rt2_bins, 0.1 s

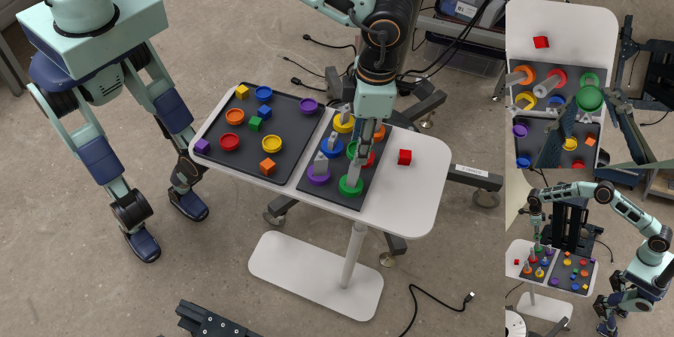R 664 190 861, 0 0 -100, 64 -76 0, 45. Base. Camera 933 -329 1519, -46 40 -79, 71 70 -6

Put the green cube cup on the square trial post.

0 128 128 124 128 128 128 188 128 128 128
